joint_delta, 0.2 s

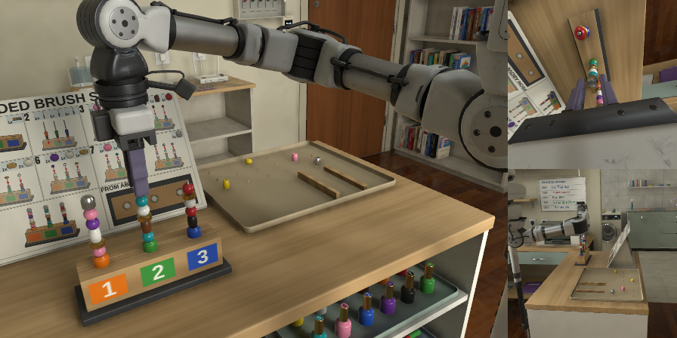R joints -5 97 -77 99 98 -102 -164, 535 412 183, 2 -1 -100, -100 2 -2, 27. Torso joints 654. Base. Camera -18 516 426, 81 -44 -39, -49 -87 -3

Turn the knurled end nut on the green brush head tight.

R498499500499499497484486 B500500500
